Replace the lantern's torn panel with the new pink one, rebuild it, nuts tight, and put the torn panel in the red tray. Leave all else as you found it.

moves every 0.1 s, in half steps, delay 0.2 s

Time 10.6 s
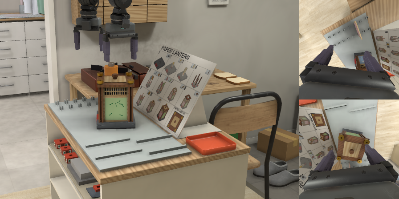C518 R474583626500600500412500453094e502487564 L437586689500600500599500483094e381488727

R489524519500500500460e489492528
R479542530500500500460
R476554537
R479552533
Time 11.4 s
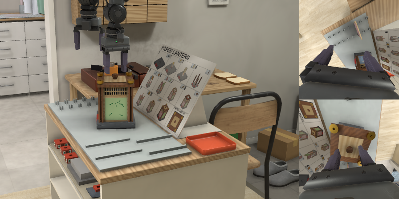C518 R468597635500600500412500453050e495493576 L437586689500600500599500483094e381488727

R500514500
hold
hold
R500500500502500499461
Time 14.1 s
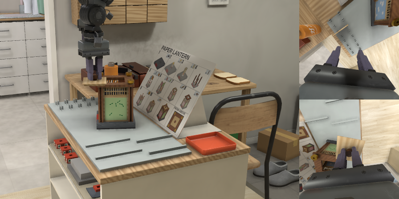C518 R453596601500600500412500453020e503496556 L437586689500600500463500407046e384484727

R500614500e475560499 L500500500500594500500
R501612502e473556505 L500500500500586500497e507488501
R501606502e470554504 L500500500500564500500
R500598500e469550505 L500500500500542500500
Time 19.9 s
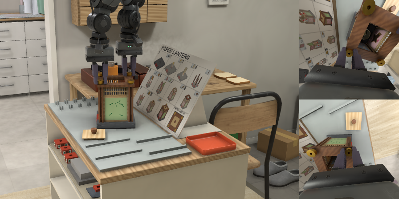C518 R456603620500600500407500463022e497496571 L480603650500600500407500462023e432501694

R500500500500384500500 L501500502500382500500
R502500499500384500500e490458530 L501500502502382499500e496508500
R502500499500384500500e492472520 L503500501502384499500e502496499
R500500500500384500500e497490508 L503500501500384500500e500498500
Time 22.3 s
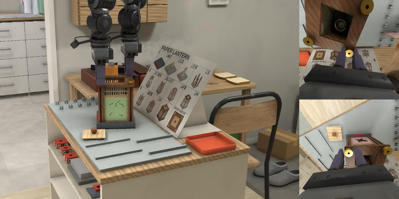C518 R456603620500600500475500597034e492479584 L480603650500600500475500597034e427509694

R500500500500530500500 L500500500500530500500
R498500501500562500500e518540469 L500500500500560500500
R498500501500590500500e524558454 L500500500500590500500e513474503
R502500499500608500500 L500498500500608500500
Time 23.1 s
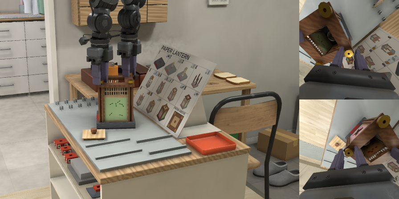C518 R456603620500600500558500582034e496491575 L480603650500600500557500582034e431503694

R499502498500616500500 L499500498500616500500e516466496
R500502500500616500500e498524487 L500500500500616500500
R501500502500616500500 L501498502500616500500
R499498503500616500500 L500498500500616500500
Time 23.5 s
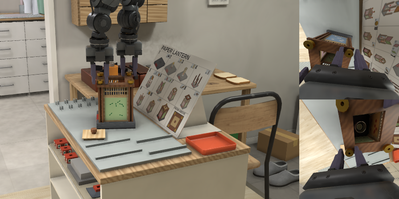C518 R456603620500600500600500507034e497499569 L480603650500600500600500507034e434496694

R500500500500616500500 L499500498500616500500
R501500497500616500500e497520490 L500500500500616500500e518462482
R500502500500616500500e500496504 L501500502500616500500e517468485
R501500502500618500500e501494506 L501498502500616500500e506482490
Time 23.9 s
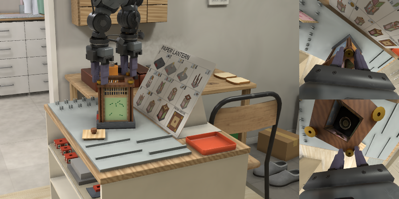C518 R456603620500600500560500420034e496506565 L480603650500600500560500420034e439487691

R500500500500618500500e499498503 L498500501501618502500e503496496
R499500498498616501500e497504499 L499500498500618500500e502500499
R500500500500616500500e498502501 L501500497500616500500e498502501
R500500500500616500500e501496502 L501500502500616500500e502498499
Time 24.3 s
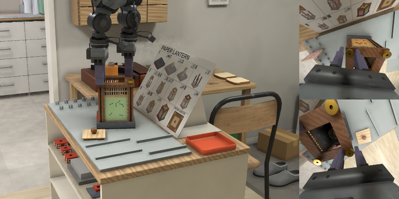C518 R456603620500600500475500403034e496506565 L480603650500600500475500403034e440484689

R500498500500616500500e500500500 L500500500500616500500e500498500
R500498500500616500500e500496504 L500498500500616500500e499502503
R499502498500618500500e500504500 L498500501501616502500e496502500
R500500500500614500500e500500500 L500500500500614500500e503496496
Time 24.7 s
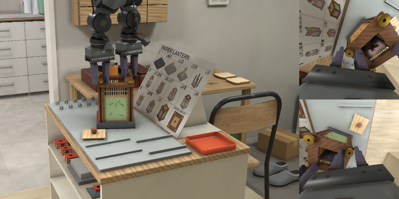C518 R456603620500600500409500458034e496505565 L480603650500600500409500458034e440484689

R500500500500598500500e500500500 L502500499498600501500
R501500502500576500466 L500500500500576500466
R499500498500544500500 L500500500500542500500
hold
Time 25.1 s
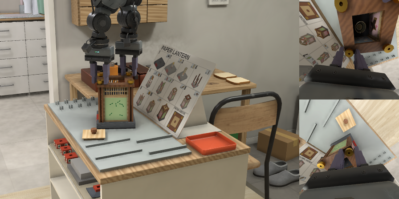C518 R456603620500600500404500528034e496506565 L480603650500600500404500528034e441483688

R500500500 L501500502500502500500
hold
hold
hold
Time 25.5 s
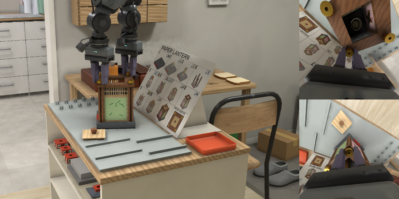C518 R456603620501600500411500546023e496507565 L480603650500600500411500546023e442481687

hold
R500500500500470500500 L500500500500468500500
R500500500500436500500 L500500500500434500500
R500500500498410501500e505470518 L500500500500410500500
R500500500498392501500 L500500500500394500500
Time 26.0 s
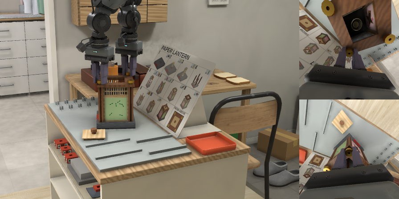C518 R456603620500600500405500531022e496506565 L480603650500600500405500531022e440483689

R500500500500384500500 L500500500500386500500
R500502500500384500500e503462523 L500500500500382500500
R500502500500384500500 L502500499500384500500
R500502500500384500500 L502500499500384500500
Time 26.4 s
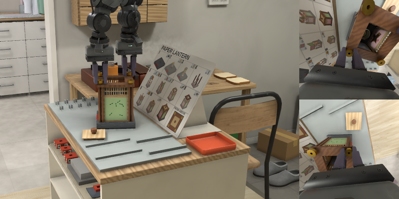C518 R456603620500600500408500462022e497500568 L480603650500600500407500462022e438489692

R500502500500384500500e496460527 L500500500500384500500
R500502500500384500500 L501502502500384500500
R500502500500382500500 L501502502500382500500
R500502500500382500500e488462530 L500502500502382499500
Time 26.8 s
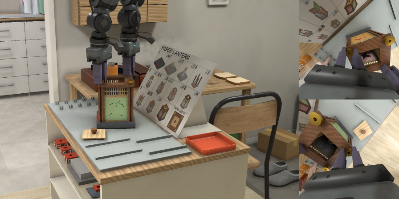C518 R456602620500600500481500402022e496489576 L480603650500600500481500402022e433498694

R500502500500384500500e492476520 L500502500502384499500
R500502500500384500500e496492509 L501502502502384499500
R500502500502384499500e499496503 L501502502502384499500
R500502500502382499500e500502500 L501502502502382499500e496510497
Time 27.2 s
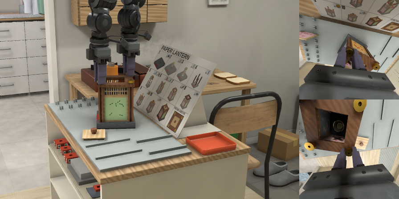C518 R456602620499600500556500417022e495484579 L480603650500600500556500417022e430504695

R501502502500384500500e499504498 L501502502502384499500e498500501
R501502502500384500500e498500501 L501502502502384499500e500498500
R500502500502384499500e500502500 L501502502502384499500e500498500
R500502500502382499500e501506497 L501502502502384499500e500500500
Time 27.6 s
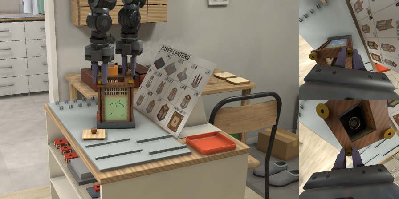C518 R456602620500600499600500502022e494483580 L480602650500600500600500502022e429507694

R501502502500384500500e500502500 L501502502502384499500e501496502
R501502502500384500500e500502500 L498502501502384499500e498502501
R499502503500382500500e501506497 L498502501502384499500e500500500
R498502501502386499500 L500502500502386499500e498500501
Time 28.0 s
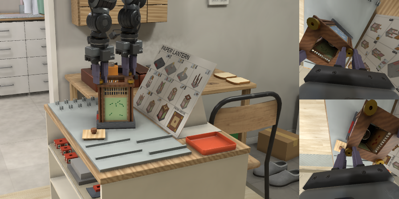C518 R456602620500600499562501579022e494483580 L480602650500600500561501579022e429507695

R498502501500402500500e493482513 L501502502500402500500e502498499
R498502501500424500513 L501502502502424499513
R500502500500456500500 L498502501502456499500
hold
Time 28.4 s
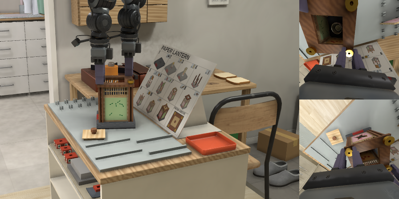C518 R456602620500600500487500599022e493480582 L480602650500600500488500599022e428507694

hold
hold
L502500499500500500500
R498500501500506500500 L502500499500504500500
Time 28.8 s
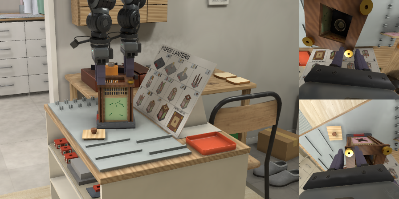C518 R456603620500600500475500597035e493480583 L480603650500600500475500597035e428508695

R498500501500530500500 L502500499500532500500e507486501
R500500500500560500500 L500500500500562500500
R501500502500590500500 L500498500500588500500
R500500500500608500500 L499500498500608500500
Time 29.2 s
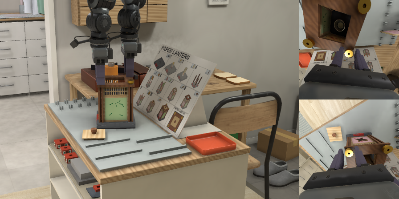C518 R456603620500600500491500600035e494482581 L480603650500600500491500600035e429506695

R500500500502614499500 L500500500500616500500e517466498
R500500500502616499500 L500500500500616500500
R500500500500618500500 L500498500500616500500
R500502500500618500500 L500500500500618500500
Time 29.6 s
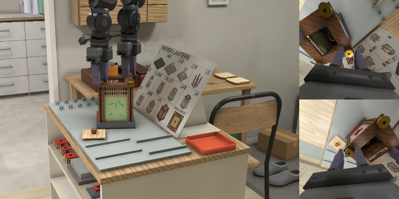C518 R456602620500600500566500575035e496491574 L480603650500600500566500575035e432499694

R500502500500616500500 L500500500500618500500e521464489
R500500500500616500500 L500500500501616502500
R500500500500616500500e498530483 L500500500500616500500
R500500500500616500500 L500500500500616500500
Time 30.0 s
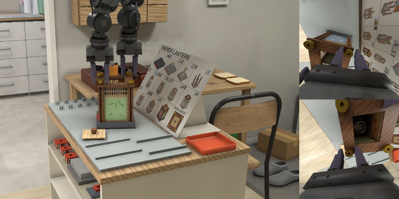C518 R456603620500600500600500507035e497498570 L480603650500600500600500506035e435494693

R500500500500616500500 L499498503500616500500e521462483
R502500499499616498500e497514495 L500498500500616500500e513472487
R501500502499616498500e497506499 L500500500500616500500e505486493
R499500503500618500500e498500501 L500500500500616500500e503496496
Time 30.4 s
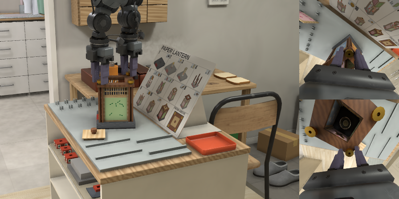C518 R456603619500600500560500420035e496505565 L480602650500600500559500420035e440485690

R499502498500616500500e500502500 L502500499500616500500e500500500
R500500500500616500500e501496502 L500500500500616500500e499504503
R497500499500616500500e499504498 L498500501500616500500e500498500
R500498500500616500500e500500500 L500500500500616500500e502496499
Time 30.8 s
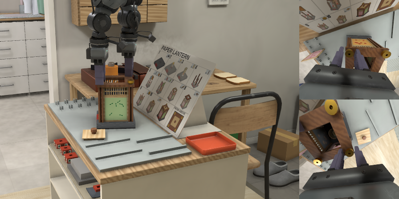C518 R456603620500600500476500403035e496505565 L480603650500600500475500403035e440484689

R500500500500616500500e501498502 L499500498500616500500e500500500
R501498502500618500500e500498500 L500500500500618500500e501504502
R500500500500616500500e501496502 L500500500500616500500e503496496
R499500498500614500500e501500497 L500500500500614500500
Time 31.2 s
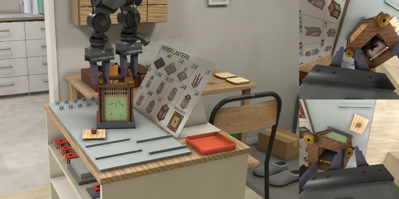C518 R456602620500600500409500458035e496505565 L480602650500600500409500458035e440484689

R500500500500598500500 L500498500501598502500
R500502500500576500465 L500500500501576502465
R500500500500544500500 L500500500500544500500
hold
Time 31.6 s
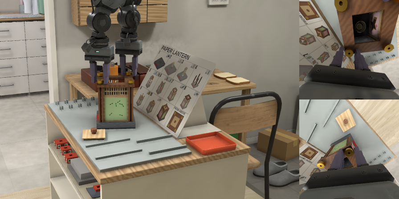C518 R456602620500600500404500528035e496507565 L480602650500600500404500528035e442480687

hold
hold
hold
hold
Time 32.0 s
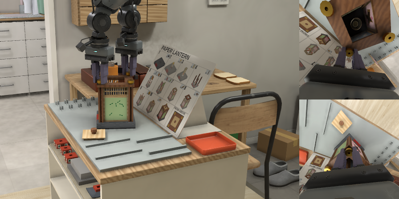C518 R456602620500600500411500546022e495508564 L480602650500600500411500546023e443479686

hold
R500500500500470500500 L500500500500470500500
R500500500500436500500e505478511 L499502498500436500500e483536524
R500500500500410500500 L500502500498408501500
R500500500500392500500 L500502500498392501500
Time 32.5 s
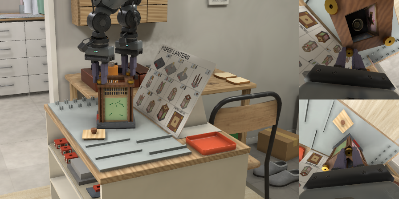C518 R456602620500600500403500524022e496506565 L480602650500600501403500524022e441482688

R500500500500384500500e505464522 L500502500500384500500
R500500500500384500500 L500502500499382498500
R500500500500384500500 L500502500499384498500
R500500500500382500500e499460525 L502502499500384500500
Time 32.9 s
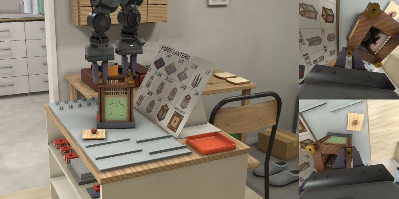C518 R456602620500600500418500443022e497499569 L480602650500600500418500443022e437490692

R500500500500384500500 L503502501500382500500
R500500500500384500500 L501502502499382498500
R500500500500384500500e492460529 L501502502501384497500e486526507
R500502500500384500500 L503502501502384499500
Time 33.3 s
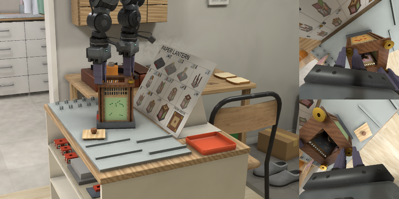C518 R456602620500600500481500402022e497493573 L480602650499600500482500402022e434496694

R500502500500382500500 L503502501500382500500
R500502500500382500500e494482514 L501502502502382499500
R500502500500384500500e499496503 L501502502502384499500
R500502500502384499500e500500500 L501502502502384499500e489518501
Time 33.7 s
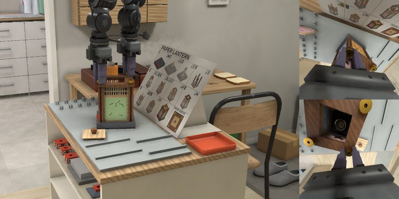C518 R456602620500600500573500432022e494484580 L480602650499600500573500431022e430504694

R500502500502384499500e500500500 L501502502502382499500e496508500
R501502502500384500500e501504497 L501502502502382499500e499504498
R501502502500384500500e501504497 L501502502502384499500e500498500
R500502500500382500500e500500500 L499502503502384499500e498502501
